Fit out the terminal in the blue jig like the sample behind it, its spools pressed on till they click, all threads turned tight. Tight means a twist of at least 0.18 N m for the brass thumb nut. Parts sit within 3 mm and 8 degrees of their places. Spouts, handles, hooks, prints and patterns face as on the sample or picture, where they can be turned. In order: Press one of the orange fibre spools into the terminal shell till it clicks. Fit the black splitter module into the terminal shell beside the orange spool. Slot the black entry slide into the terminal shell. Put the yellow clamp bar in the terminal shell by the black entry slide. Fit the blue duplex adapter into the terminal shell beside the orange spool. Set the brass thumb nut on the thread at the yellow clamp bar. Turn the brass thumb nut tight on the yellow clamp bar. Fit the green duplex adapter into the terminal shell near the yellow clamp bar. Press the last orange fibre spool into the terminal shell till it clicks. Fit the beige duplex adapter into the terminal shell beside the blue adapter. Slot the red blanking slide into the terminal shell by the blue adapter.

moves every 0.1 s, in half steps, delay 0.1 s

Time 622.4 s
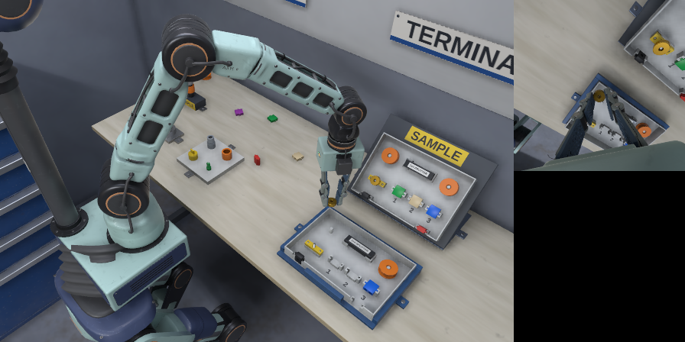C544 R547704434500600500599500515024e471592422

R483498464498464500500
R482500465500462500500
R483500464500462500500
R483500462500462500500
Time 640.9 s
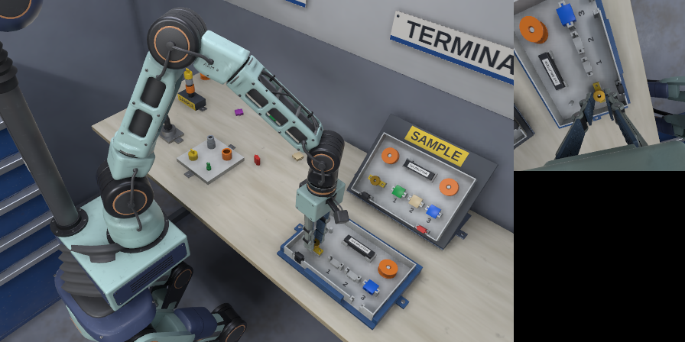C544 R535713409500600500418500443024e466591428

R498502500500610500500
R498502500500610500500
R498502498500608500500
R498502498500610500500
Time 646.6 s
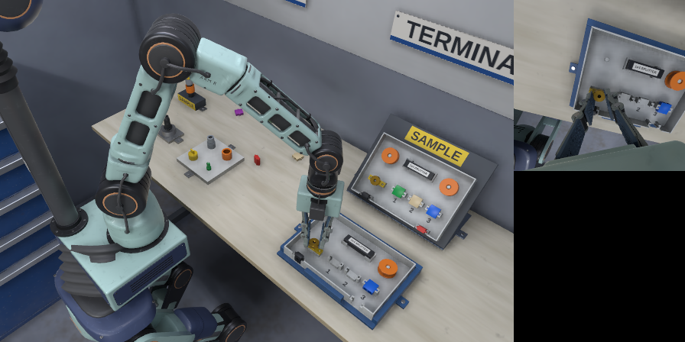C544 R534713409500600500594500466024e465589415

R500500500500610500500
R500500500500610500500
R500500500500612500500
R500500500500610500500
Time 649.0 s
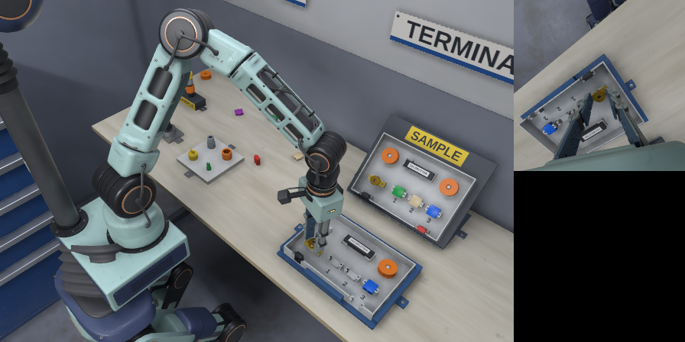C544 R534713410500600500454499589034e468596442

R502500498500390498500
R500500500500390500500
R500500500500390500500
R500500500500390500500
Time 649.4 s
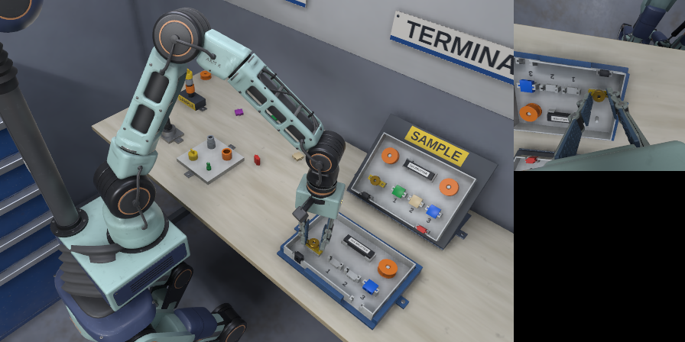C544 R534713409500600500404500528034e467593435

R500500498500390500500
R500498498500392500500
R500498500500390500500
R500500500500390500500
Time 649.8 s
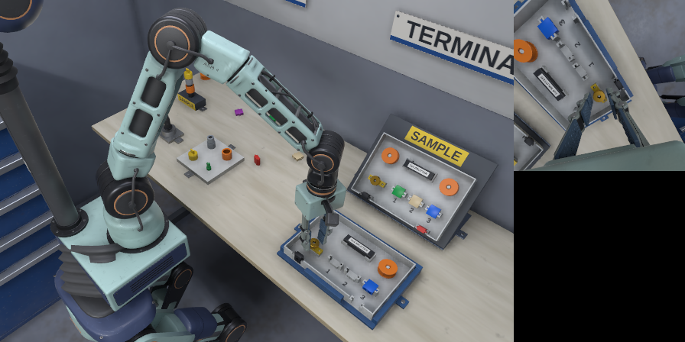C544 R534713409500600500415500447034e466591429

R500502500500392500500
R500500500500390500500
R500498500500392500500
R500500500500388502500
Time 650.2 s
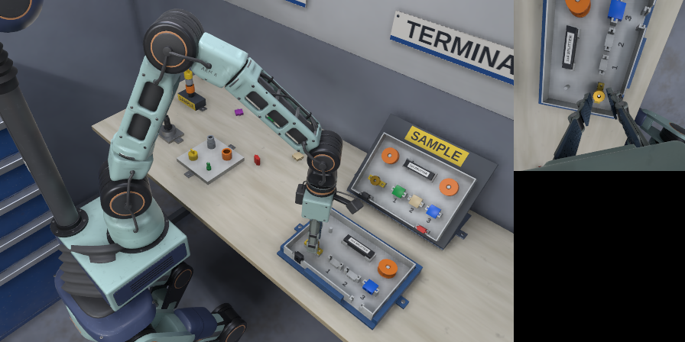C544 R534713409500600500482500402034e465590423

R502500500500390502500
R502500500500392500500
R500500500500390500500
R498500500500392500500
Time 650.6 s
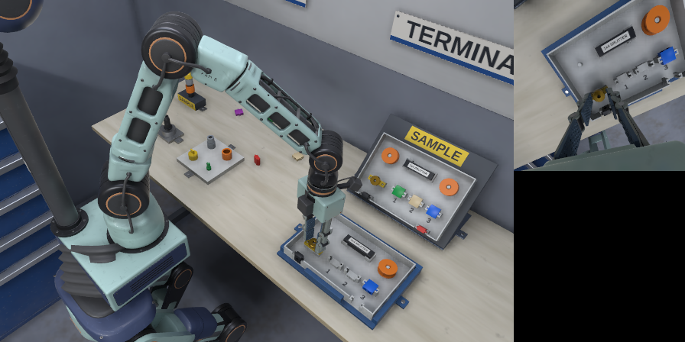C544 R535713409500600500561500420034e465590419

R500500500500390500500
R500498500500390500500
R500498500500390500500
R500500500500390500500
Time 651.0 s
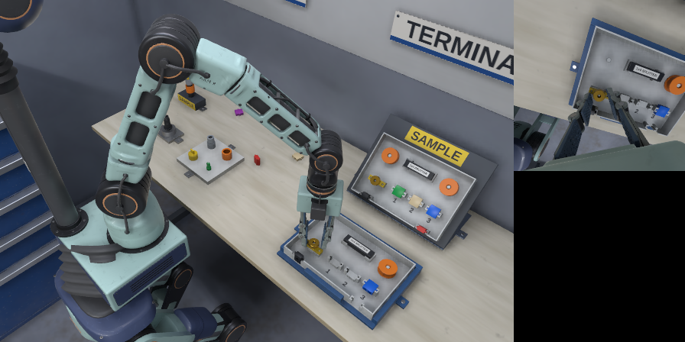C544 R534713409500600500600500491034e465589415

R500502500500390502500
R500500500500394502500
R500500500500400500500
R500500500500416500500
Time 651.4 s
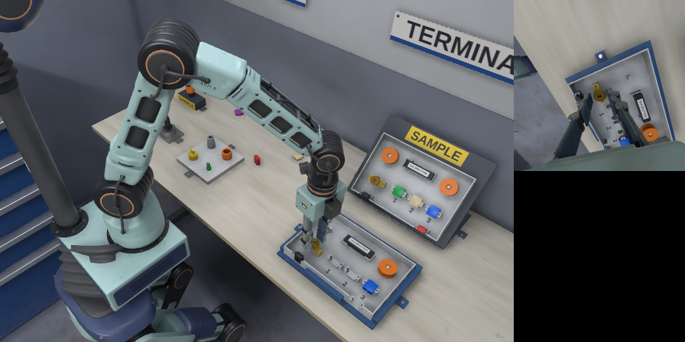C544 R534713409500600500574500567034e465589411

R500500500500452500500
hold
hold
R500500500500500500466
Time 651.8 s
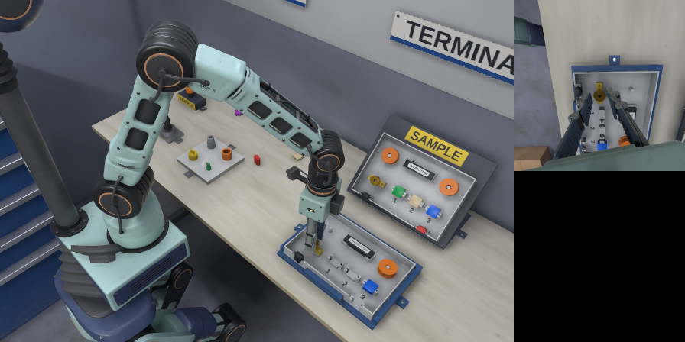C544 R534713409500600500551500586034e464589409

hold
hold
hold
hold
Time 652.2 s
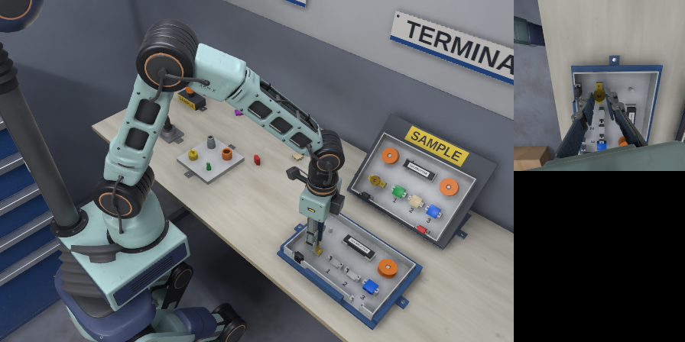C544 R535713409500600500551500586025e464589409

hold
R500500498500508500500
R500500498500546500500
R500500498500588500500
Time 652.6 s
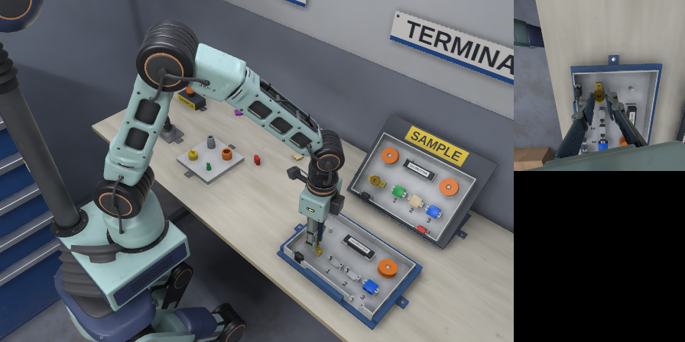C544 R535713409500600500556500583024e464589409

R500500500500608500500
R500500500500610500500
R500500500500612500500
R500500500500610498500
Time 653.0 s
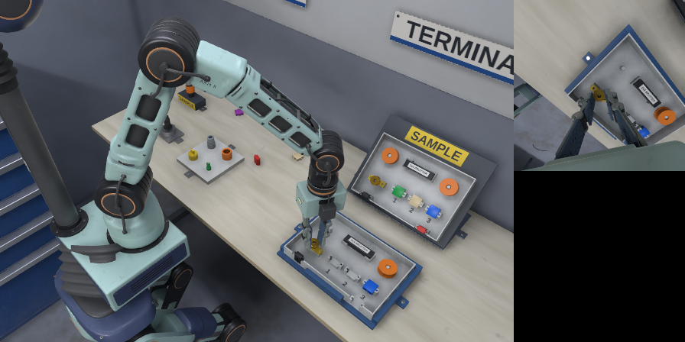C544 R534713409500600500599500517024e465589413

R500500500500608500500
R500500500500608500500
R500500500500608500500
R500500500500610500500
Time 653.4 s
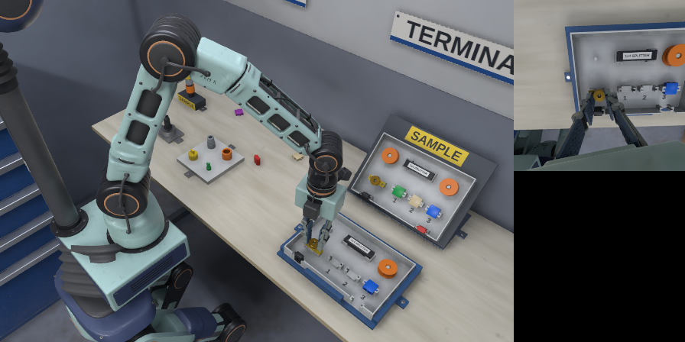C544 R534713409500600500579500439024e465589416

R500500500500612500500
R500500500500612500500
R500500500500610500500
R500500500500610500500
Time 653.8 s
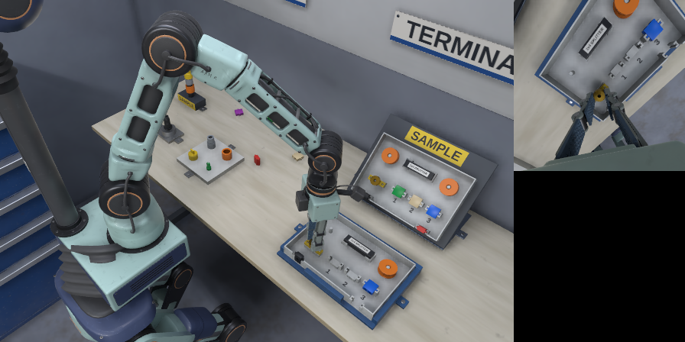C544 R534713409500600500507500400024e465590420

R500500500500608500500
R500500500500612500500e506504532
R500500500500612500500
R500500500500608500500
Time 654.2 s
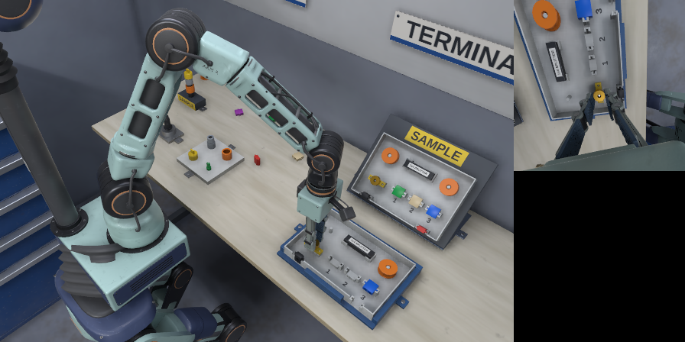C544 R534713409500600500431500427024e466590426

R500500500500610500500
R498500500500612500500
R498500500500610500500
R498500498500610500500
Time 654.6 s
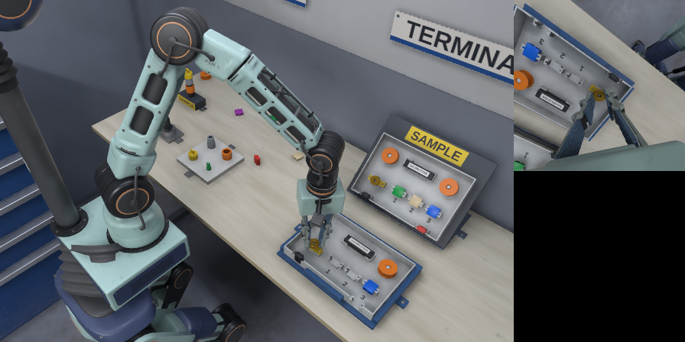C544 R534713409500600500400500503024e466592432

R498500498500610502500
R498500498500612502500
R498502500500600500500
R500502500498584500510
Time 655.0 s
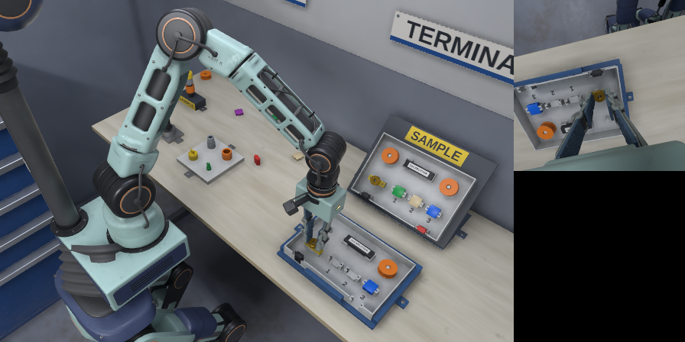C544 R534713409500600501432500574024e467594439

R498502500498552500509
R500502502500518500500
hold
hold
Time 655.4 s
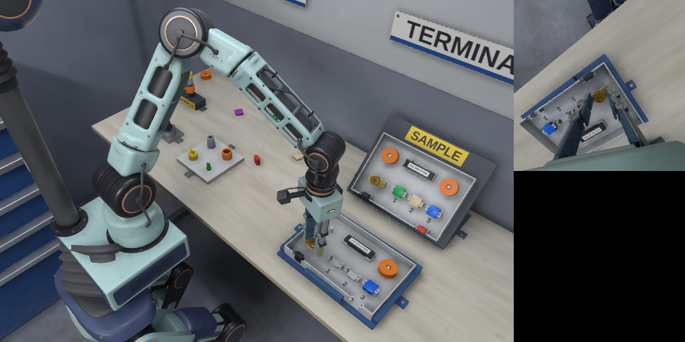C544 R534713409500600500458500591034e468596443

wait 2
R500498500
R500496500
R500486500
R500476500
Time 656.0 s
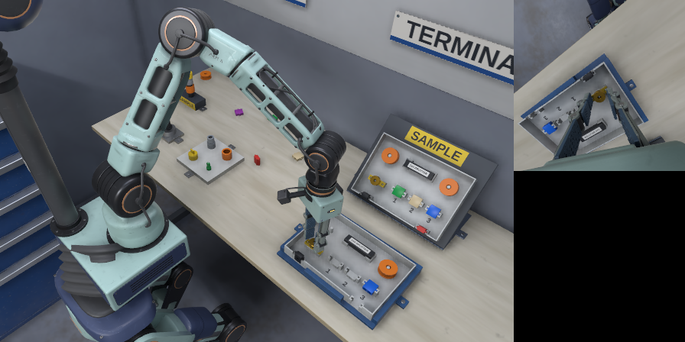C544 R534713409500600500458500591034e468596443

R500462498
R500454498
R500462500
R500476500
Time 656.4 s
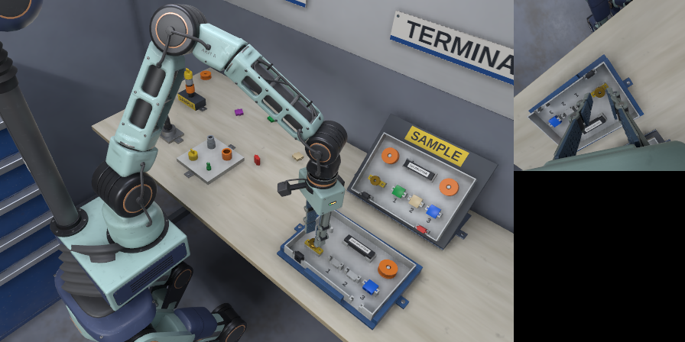C544 R534705409500600500458500591034e464593441

hold
R500498500
hold
hold
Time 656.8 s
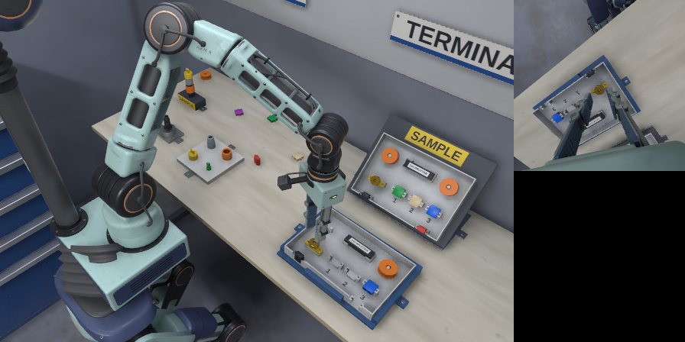C544 R534702409500600500458500591034e462592441

B500501500
B499504500
B499510500
B499515500
B499520501
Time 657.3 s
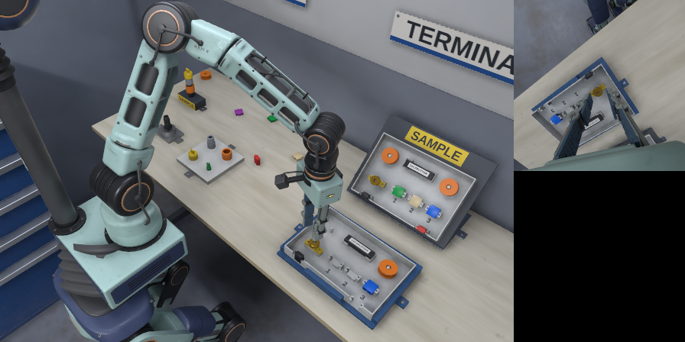C544 R532702411500600500458500591034e461592442

B498524501
B498528501
B498531501
B498533501
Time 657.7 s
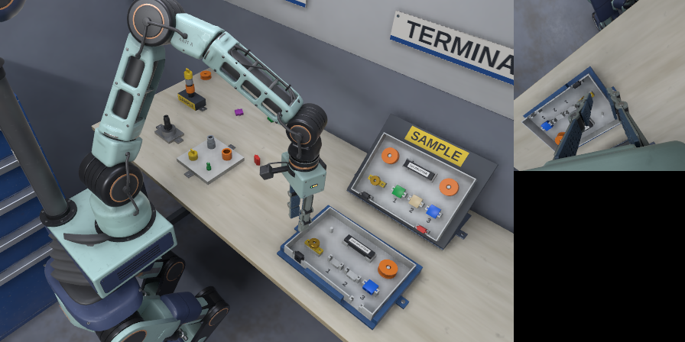C544 R524702419500600500458500591034e453592449

B497535501
B497536501
B497537501
B498536501
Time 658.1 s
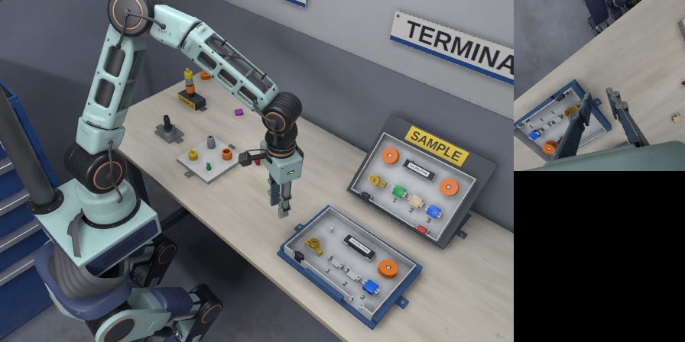C544 R512702429500600500458500591034e441592459

B498535501
B498533501
B497530501
B498527501
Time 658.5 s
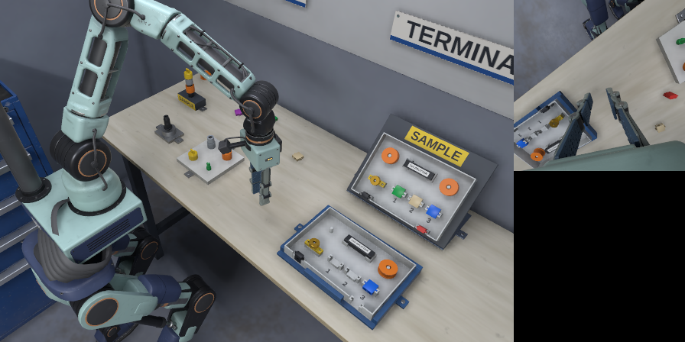C544 R501702440500600500457500590034e430592469

B498523500
B499519500
B499514500
B499509501
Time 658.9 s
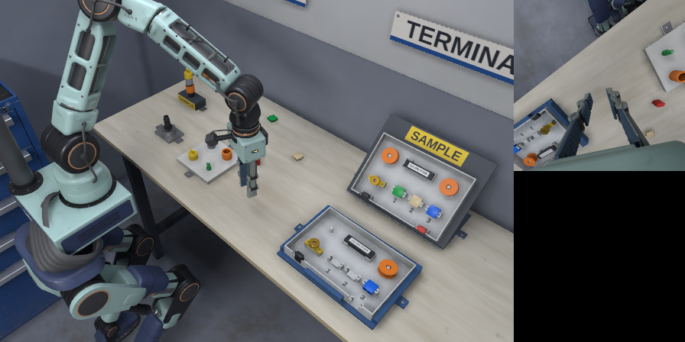C544 R493702446500600500457500590034e421592476

B500504500
hold
hold
hold
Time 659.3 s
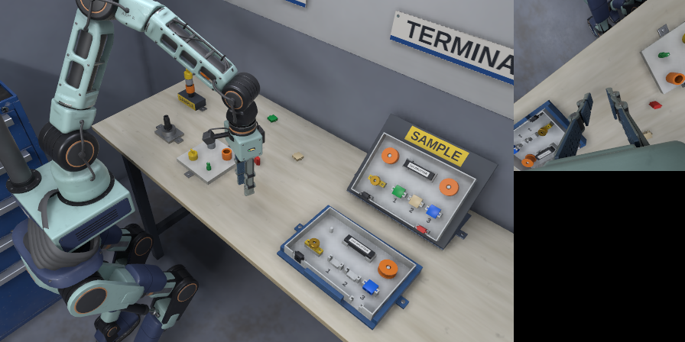C544 R492702447500600500457500590034e420592478

hold
hold
R502500514500494500508
R506500532498486498500
R511502553495476497500
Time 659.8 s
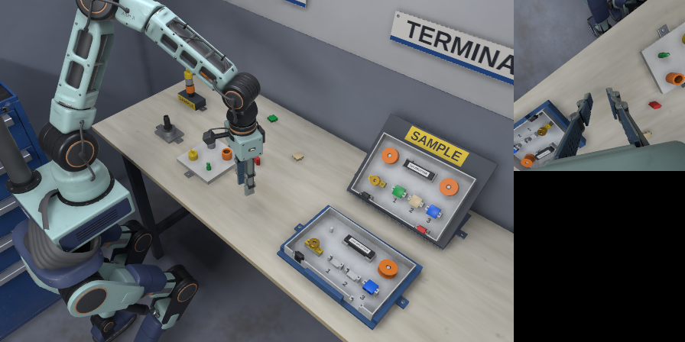C544 R492702448500600500456500590035e420592478

R514502569495468497500
R516502576494466499500
R516502578494464499500
R516502578494464499500
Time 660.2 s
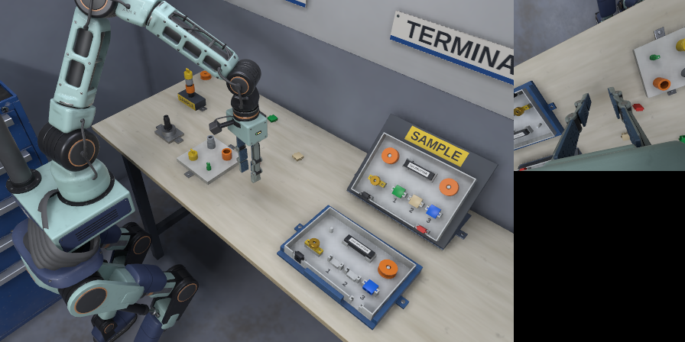C544 R495702462502600497437504578042e417593482

R516502580493464497500
R516504578494464499500
R516502578494464499500
R516502578494464499500
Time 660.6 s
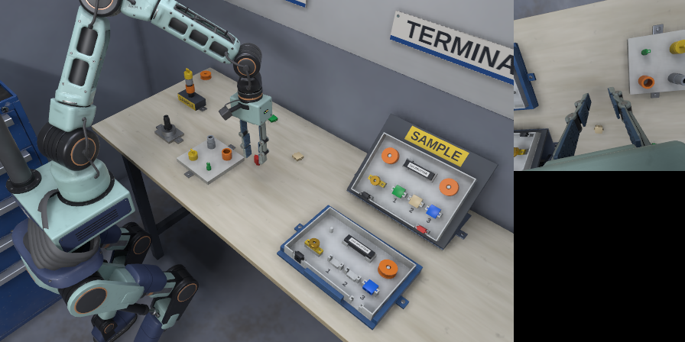C544 R498703479505600492418508557042e416595488

R514502579494466499500
R516502578494466501500
R516502578492464501500
R518502578492464501500
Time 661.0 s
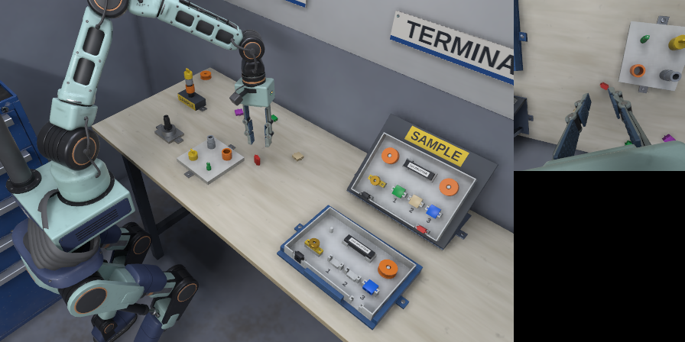C544 R502703497507599488406511533042e417599495

R516502580492464501500
R516504576494466501500
R516504578492466501500
R516502578492464501500
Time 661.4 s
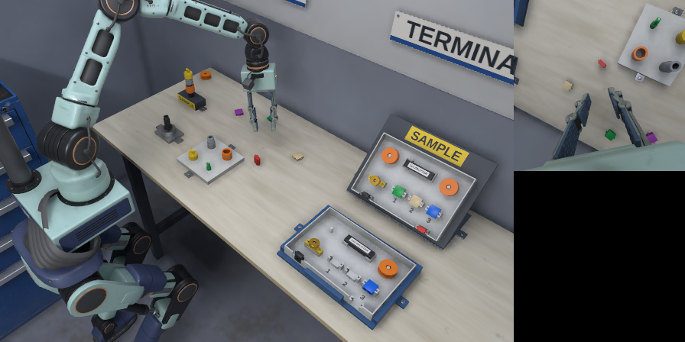C544 R505704514509598484401510506042e419605502

R516502578492466503500
R516502578492466503500
R516504576491466504500
R516508578491464504500
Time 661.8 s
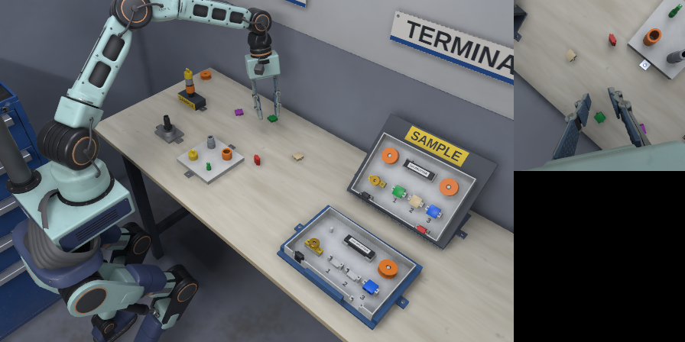C544 R509704532512597480403507479042e423614509

R517516574491466504500
R514532558492468503500
R507542541492472503500
R504538522496482501500
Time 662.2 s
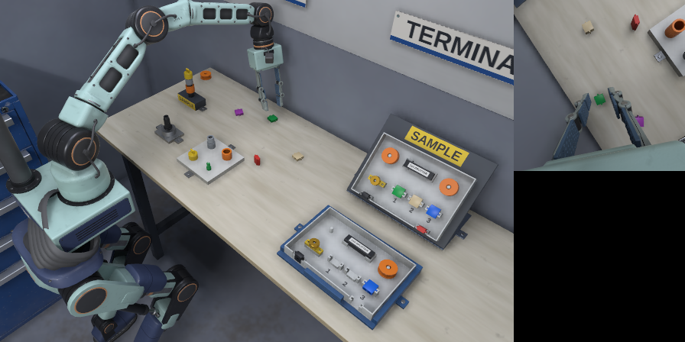C544 R512708547514596476411502454042e430627516

R501528508
R502512500
hold
hold
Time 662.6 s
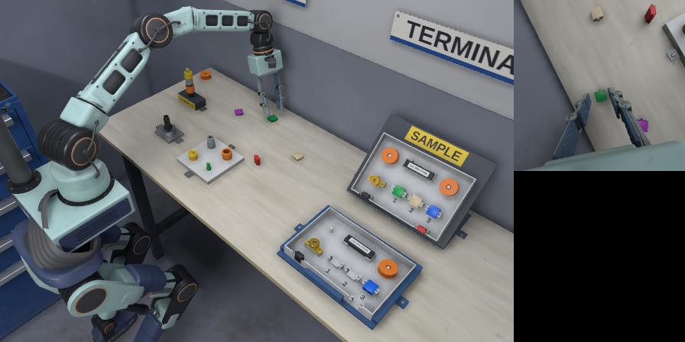C544 R512714550516596475415500447042e431631518

hold
hold
R498512500500498502500
R496524501500494502500
R498528500
